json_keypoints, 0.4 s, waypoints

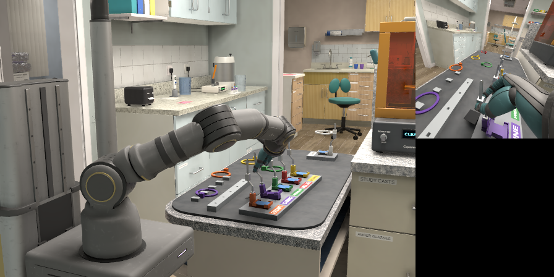R 229 519 113, -56 7 -82, 10 100 1, 2, tips 13 30 104, 14 50 105, 6 38 53. Base. Camera 665 -797 481, -41 89 -19, 91 41 -1
{"arm": {"points": [296.3, 511.4, 211.9, 227.5, 508.5, 113.0, 229.6, 530.0, 113.2], "thumb": [13.2, 29.5, 104.1], "index": [13.7, 49.8, 105.0], "middle": [5.8, 37.6, 52.6]}, "base": [0.0, 0.0, 0.000]}

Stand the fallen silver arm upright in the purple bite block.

{"arm": {"points": [313.2, 508.9, 206.4, 237.2, 507.8, 113.0, 239.2, 527.7, 113.4], "thumb": [15.4, 39.2, 101.1], "index": [15.7, 38.8, 101.0], "middle": [5.8, 37.6, 52.5]}, "base": [0.1, 0.0, 0.000]}
